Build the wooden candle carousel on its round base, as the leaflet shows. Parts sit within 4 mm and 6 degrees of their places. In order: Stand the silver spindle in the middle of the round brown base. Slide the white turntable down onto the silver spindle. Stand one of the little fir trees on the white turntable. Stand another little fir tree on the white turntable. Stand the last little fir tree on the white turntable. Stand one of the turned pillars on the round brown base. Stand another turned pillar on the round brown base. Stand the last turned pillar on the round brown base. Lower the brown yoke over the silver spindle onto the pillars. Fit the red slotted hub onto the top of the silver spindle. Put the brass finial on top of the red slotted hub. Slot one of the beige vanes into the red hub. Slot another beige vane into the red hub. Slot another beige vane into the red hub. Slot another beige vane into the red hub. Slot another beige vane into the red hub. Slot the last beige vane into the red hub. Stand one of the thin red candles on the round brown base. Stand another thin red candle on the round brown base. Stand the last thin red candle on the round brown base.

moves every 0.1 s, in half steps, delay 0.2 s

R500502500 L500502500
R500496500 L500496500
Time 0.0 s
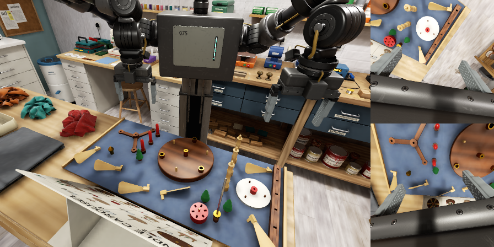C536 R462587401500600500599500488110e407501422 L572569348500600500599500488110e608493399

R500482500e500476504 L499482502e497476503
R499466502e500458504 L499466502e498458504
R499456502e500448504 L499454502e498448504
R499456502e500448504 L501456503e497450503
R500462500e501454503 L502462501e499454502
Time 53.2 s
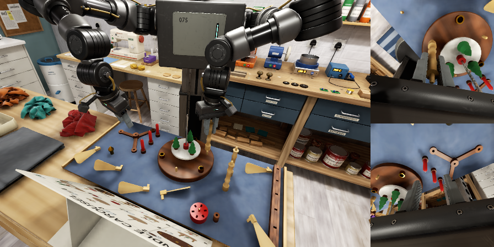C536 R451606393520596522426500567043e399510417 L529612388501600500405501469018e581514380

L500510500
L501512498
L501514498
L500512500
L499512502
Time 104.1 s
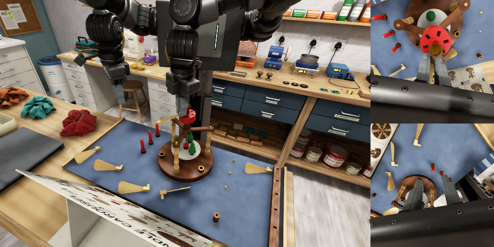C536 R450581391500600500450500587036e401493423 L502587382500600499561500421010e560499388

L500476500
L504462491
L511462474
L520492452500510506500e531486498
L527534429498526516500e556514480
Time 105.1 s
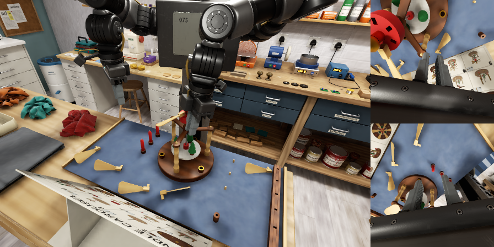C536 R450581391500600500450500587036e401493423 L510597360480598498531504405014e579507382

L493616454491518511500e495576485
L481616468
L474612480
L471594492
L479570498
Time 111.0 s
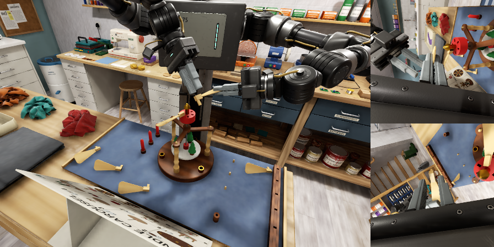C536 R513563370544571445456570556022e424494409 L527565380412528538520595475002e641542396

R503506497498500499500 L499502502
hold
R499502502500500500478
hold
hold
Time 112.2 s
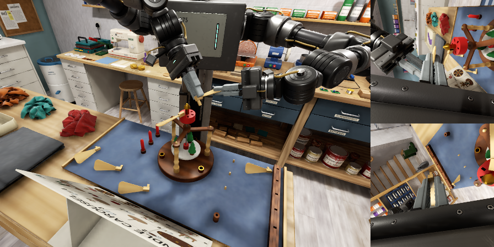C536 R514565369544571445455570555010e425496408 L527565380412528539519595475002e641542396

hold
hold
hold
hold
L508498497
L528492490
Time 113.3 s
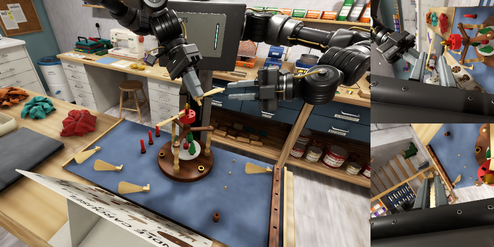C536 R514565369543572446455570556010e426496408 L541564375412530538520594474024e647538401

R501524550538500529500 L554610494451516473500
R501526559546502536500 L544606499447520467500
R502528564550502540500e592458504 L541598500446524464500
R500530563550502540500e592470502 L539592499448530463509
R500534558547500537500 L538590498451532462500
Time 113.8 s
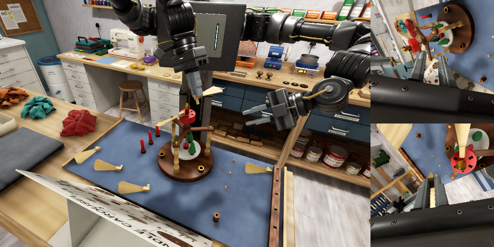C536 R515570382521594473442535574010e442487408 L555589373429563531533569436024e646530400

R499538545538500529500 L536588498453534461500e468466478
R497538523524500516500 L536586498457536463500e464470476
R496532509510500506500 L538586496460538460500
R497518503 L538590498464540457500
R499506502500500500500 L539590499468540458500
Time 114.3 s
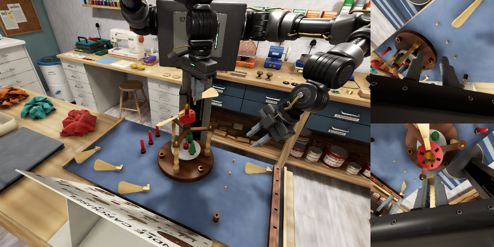C536 R514579391500600500438500579010e457489406 L565612373463592516523526406033e637524394

L539590499471538460500
L534580497480532466500e447530471
L523564497487522475500e459530479
L512540498493512486500e479520489
L504518500496506494500
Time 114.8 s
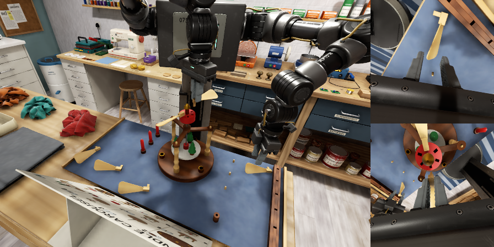C536 R514579391500600500438500579010e458490406 L574633372497600502497501400033e624530386

L501506503
hold
hold
R498502499
R496506498
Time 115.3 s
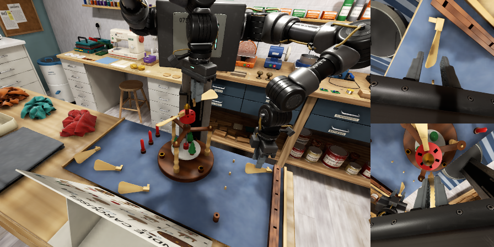C536 R514579391500600500438500579010e458489406 L574635372500600500495500400033e623532386

R493508497
R493510495
R493510495
R495512496
R494512498
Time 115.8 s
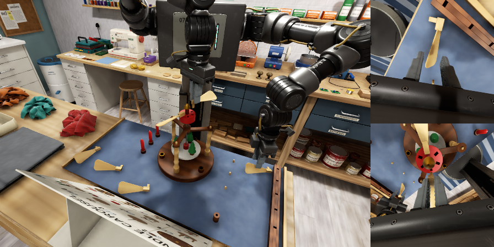C536 R513581390500600500438500579010e457490405 L574635372500600500495500400033e623532386

R496512498
R498512499
R500514500
R499514502
R499512502
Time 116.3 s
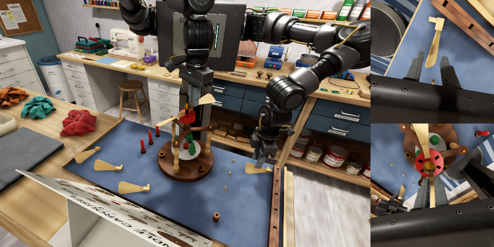C536 R512583390500600500438500579010e456492404 L574635372500600500495500400033e623532386

R500512500
R500512500
R500512500500502500500
R500512500
R500514500
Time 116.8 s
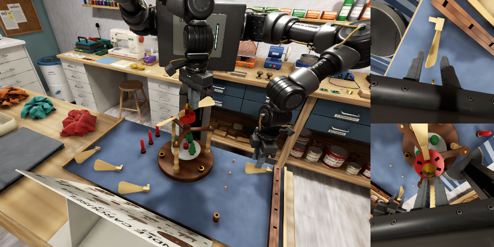C536 R512586390500600500439500579010e456494403 L574635372500600500495500400033e623532386

R500512500
R500508500
hold
hold
L500522500
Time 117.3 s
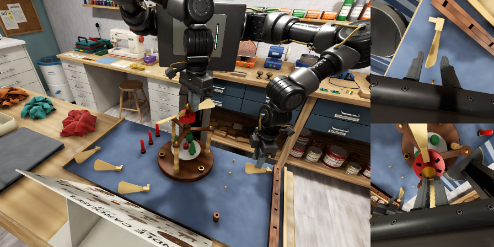C536 R512588390500600500439500579010e457495403 L574635372500600500495500400033e623532386

L500540500501498498500
L500548500
L501542498
L501526498
hold
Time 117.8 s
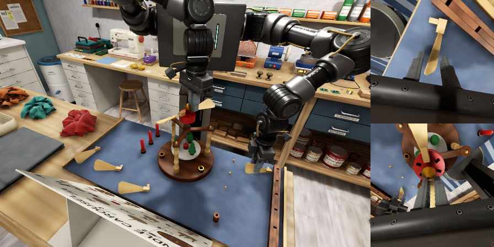C536 R512588390500600500439500579010e457495403 L574643372501600500495500400033e621538385

hold
L500502500500500500468
L500502500
hold
hold
L500506504500500500500
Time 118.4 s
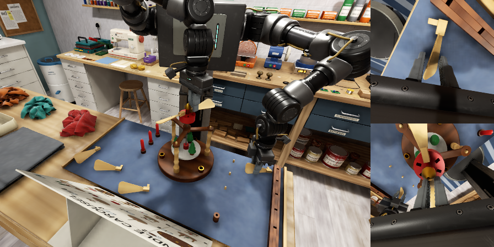C536 R512588390500600500439500579010e457495403 L574644372501600500496500400015e621538385

hold
hold
hold
R500504500500500500510
R500504500500500500504
R500494500 L499492502502500501500
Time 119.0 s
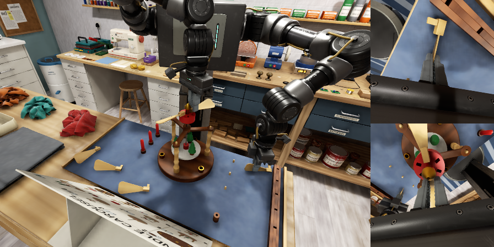C536 R512588390500600500439500579010e457495403 L574644372501600499496499400002e621538385

R502476501 L497470503501504503500
R503462497500498494500 L485440500499518513500
R508458492497490486500 L468416504496536524500e545436523
R512462481494480474500e445480512 L456406506493550532500
R518468468491470464500 L453410509490556535500
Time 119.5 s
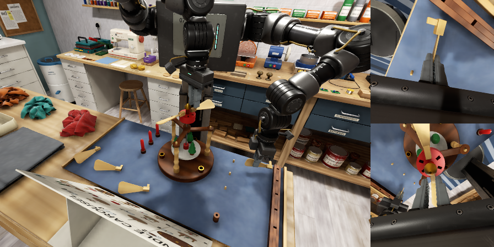C536 R513581389504600500437503577014e453492404 L571632372491600499483498402002e626531387

R520474456488466456500 L452414506484558539500
R522480453483464452500 L452422506482558538500
R521480455480464450508 L455424505478556538500
R520478456475464451500 L456422506473554539500
R522478457472466452500 L458422506469550537500
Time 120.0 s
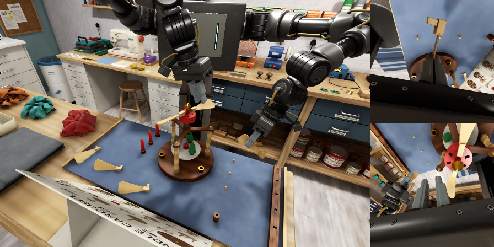C536 R519574379542590495425538553017e432498404 L559610374459591497441471424002e641523397

R523478455471468451500 L456420508465550537500
R525480456469472455500 L456420508462548538500
R525482456468476458500e462558504 L455418505460546538500e532496528
R526486463473482465500e478546500 L455414505457540536500e522494524
R525490476480488474500 L449412507456536534500
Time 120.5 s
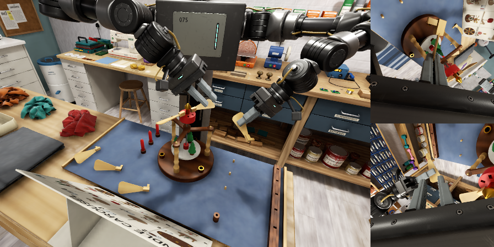C536 R525568368576564491438576518022e417515405 L548588375430571496433433469002e651524406

R518496488487494484500 L451424508462528530500
R510500498 L455448505474520522500
L467472501484510513500
L483490499493504506500
hold
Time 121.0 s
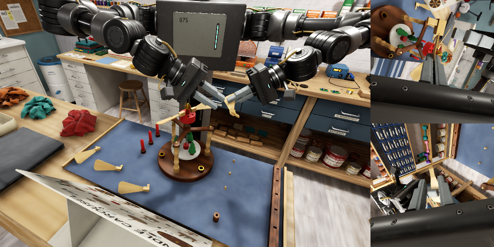C536 R529566364584553490448585507022e416521404 L536571376415553495447416506002e652524406

R500502500
hold
hold
hold
hold
L501504498
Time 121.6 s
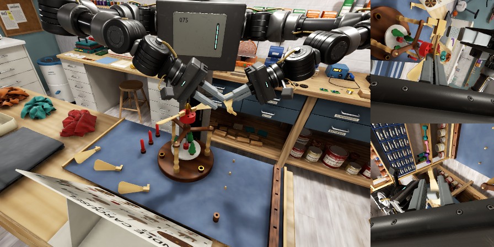C536 R529566364584553490448585507022e416521404 L536571376415552495448415506002e652525406

hold
hold
hold
R516510498
R530520495
R537524494
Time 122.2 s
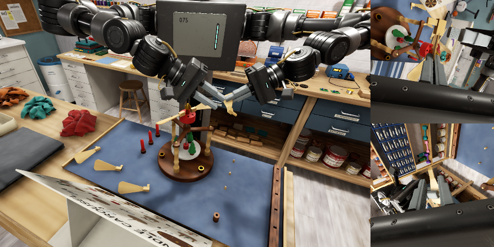C536 R529566364584553490448585507022e417522403 L536571376415552495447415506002e652525406

R532520496498500499500
R519512497
R504506500
hold
R499502502500500500478
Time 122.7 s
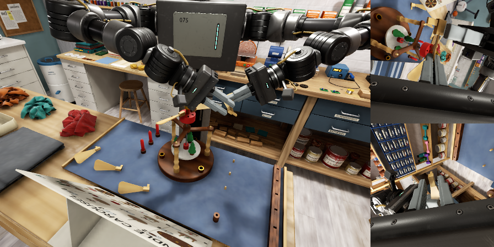C536 R536570363585552489448585506022e422525401 L536571376415552495448415506002e652525406

hold
hold
hold
hold
hold
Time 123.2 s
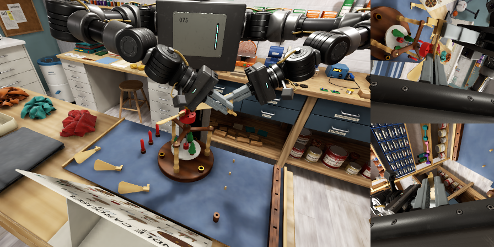C536 R536570363584552489448585506010e422525401 L536571376415552495448415506002e652525406

hold
L500502500500500500523
hold
hold
hold
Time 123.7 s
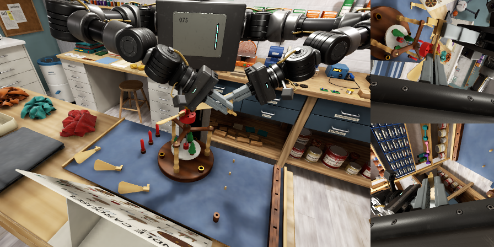C536 R536570363584552489448585506010e422524401 L536571376415552495447415506004e652525406

hold
hold
L502502501
L513494501
L525484502
L539472501
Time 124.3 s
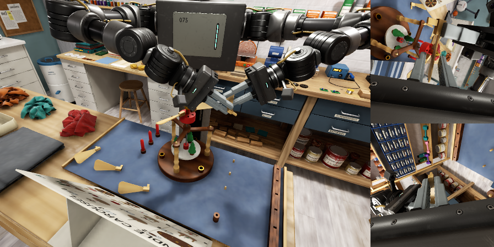C536 R536570363585552489448585506010e422525401 L536571376415552495447415506025e652525407

R498502504499498502500 L544466503
R488500514500498511500 L535466504
R476498527499496523500 L519472501
R464494539497494538500 L506484500
R458494550496490550500
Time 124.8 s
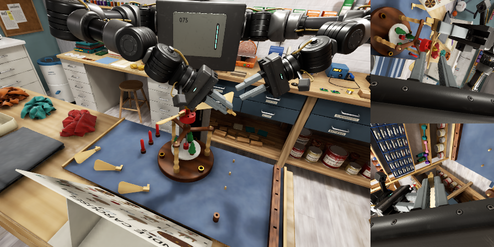C536 R534570365582556490444583506010e422520401 L545563377415552495448415506025e659522414

R454494554497488559500
R449494555499488565500e572368530
R447492554500486567500
R445492555502486568500
R440498562505484567500
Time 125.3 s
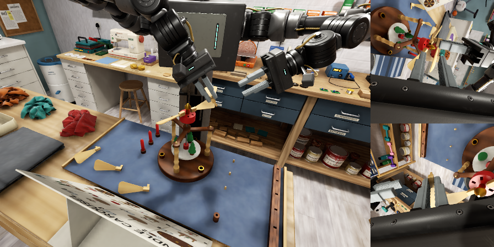C536 R522568377548588494412548497010e435491407 L546562377415552495447415506025e659522415

R437506567506484563500
R446532562506490544500
R460556550502494522500
R475562529501498507500
R488548508e502514490
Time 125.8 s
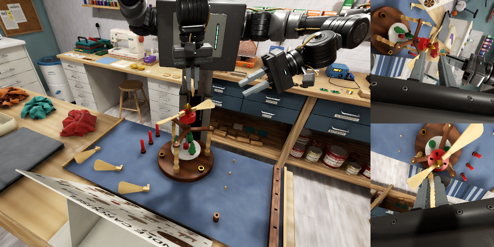C536 R509571393502600500401502487010e451479412 L546561377415552495448415506025e659522415

R497528501
hold
hold
hold
hold
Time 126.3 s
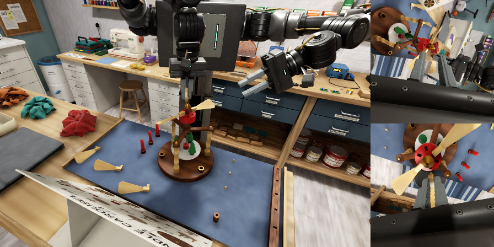C536 R506579395500600500401500486010e452482410 L546562377415552495447415506025e659522415

hold
hold
R498502499
hold
hold
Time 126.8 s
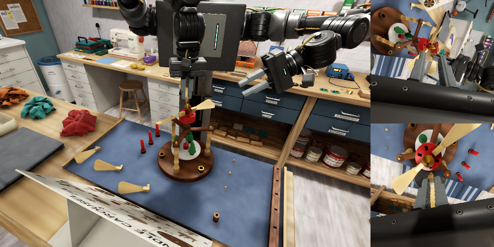C536 R506579395500600500401500486010e452482410 L546562377415552495447415506025e659522415

hold
R500504500
R500506496
R500510494
R500512494
R500512494
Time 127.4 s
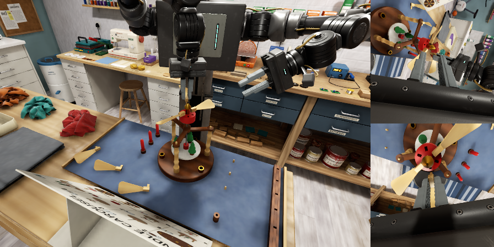C536 R506580394500600500401500486010e452483410 L546562377415552495447415506025e659522415

R500512494
R502512496
R501512498
R501512498
R500512500
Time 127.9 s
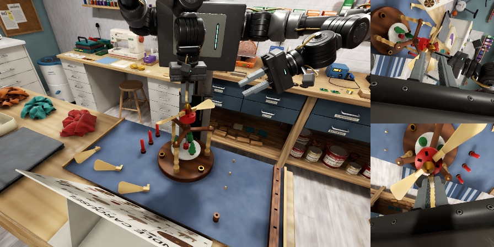C536 R506582393500600500401500486010e452485408 L546562377415552495447415506025e659522415

R500514500
R500514500
R500512500
R500512500
R499512502
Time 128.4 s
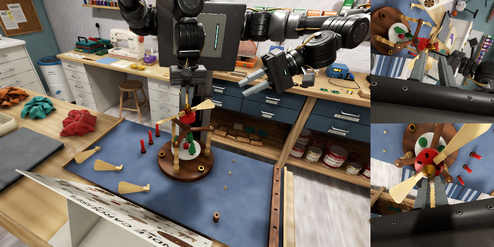C536 R506585393500600500401500486010e453487407 L546562377415552495447415506025e659522415

R499514502
R500512500
R500510500
hold
hold
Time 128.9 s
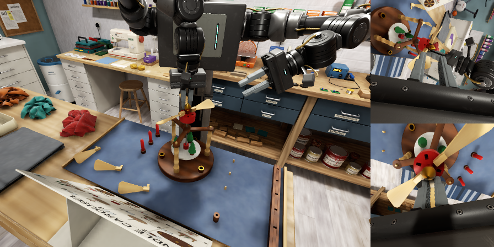C536 R506588393500600500401500486010e453488406 L546562377415552495447415506025e659522415

R500502500
hold
hold
hold
hold
hold
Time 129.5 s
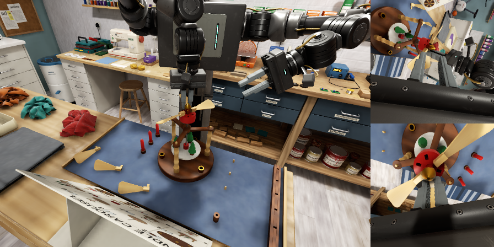C536 R506588393500600500401500486010e453488406 L546562377415552495447415506025e659522415

R500502500500502500510
R500502500501502498504
R499492502
R498476504
R495456502
R491442501
R468450493499508502500
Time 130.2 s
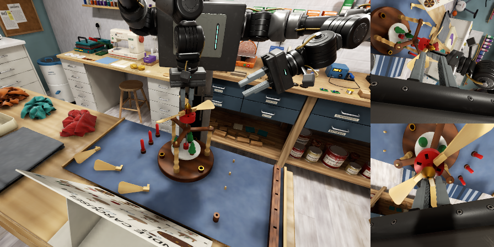C536 R506584393501600500401501487014e452485408 L546562377415552495447415506025e659522415

R431478484499522502500
R403510477500540500500
R398538475503556499500e419520503
R409554475502564501500
R424556475500566500500
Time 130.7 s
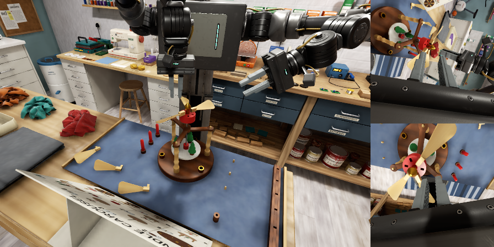C536 R492578389501600500400501507014e436484411 L546561377415552495448415506025e659522415

R437552469499566502500
R444550462499566502500
R448550454499564502519
R450552449500564500500
R457552441500566500500e490538487
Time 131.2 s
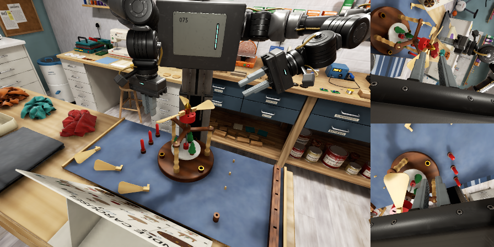C536 R473591381500600500422500562014e424496408 L546562377415552495448415506025e659522415

R464552435500566500500
R473552430497564501500
R474560426497566501500
R474574426499560502500
R475590431500550500500
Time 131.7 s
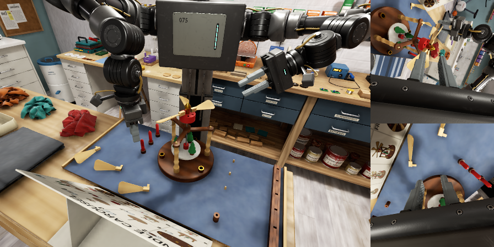C536 R463604364500600500470500595033e424510403 L546562377415552495447415506025e659522415

R480600444498534499500
R488604462
R496590479
R501566492
R501540498
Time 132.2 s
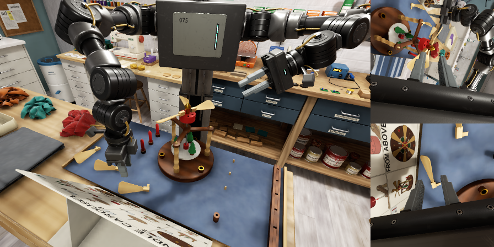C536 R458628350500600500502500600033e431531397 L546562376415552495447415506025e659522415

hold
R502506501500500500500
hold
hold
hold
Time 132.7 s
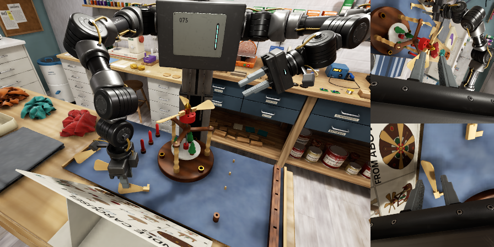C536 R458635350500600500502500600033e432535397 L546562377415552495447415506025e659522415

hold
R500500500
R502500501
hold
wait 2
R501522498500498500500
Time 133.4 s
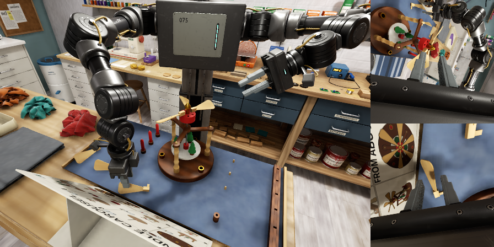C536 R459635350500600500502500600033e433535397 L546562377415552495447415506025e659522415

R501540498500496500500
R501548498500496500500
R499542497500496500500
R499526497
R500510500
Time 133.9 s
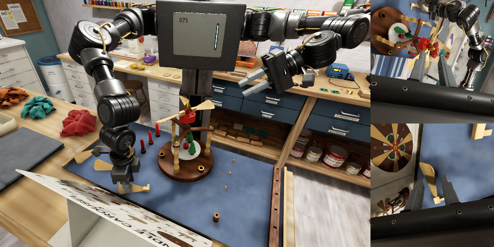C536 R459643349500600500499500600033e435541396 L546562377415552495447415506025e659522415

hold
R499502502500500500467
R500502500
hold
hold
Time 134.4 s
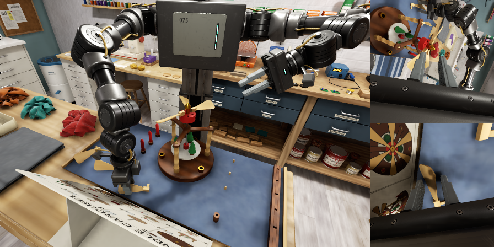C536 R459644349500600500499500600018e435542396 L546562377415552495447415506025e659522415

hold
hold
hold
hold
R501484503501496498500 L487502505492506499500
R504460506502490494500 L474502511480512496500
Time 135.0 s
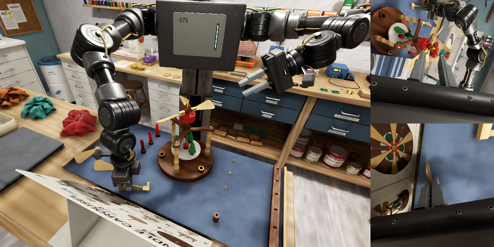C536 R459643349500600500499500600001e435542396 L546562377415552495447415506025e659522415

R508436516502476484500 L460502518467520495500
R512428533504462474500 L451502525457526495500
R517422542504452465500 L445502527449532492500
R519426543503448462500 L446502525446534490500
R520432541498446458500 L450502520443536491500e457470467
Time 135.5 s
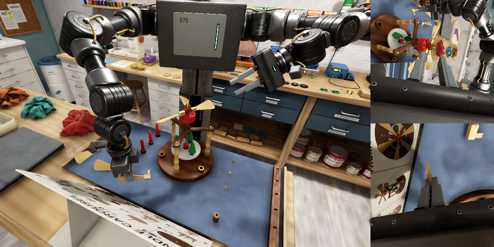C536 R461630354513599503478500598001e423530400 L537562381416554495448423536025e652519408

R520436541494448456500 L453504519445536492500e457470469
R520438541492450458500 L455504520447536491500e454470470
R518438540488450456500 L457504521447538491500e453472472
R519438538486452455500 L459502520447538491500
R517438537482454454500 L459504520446538490497
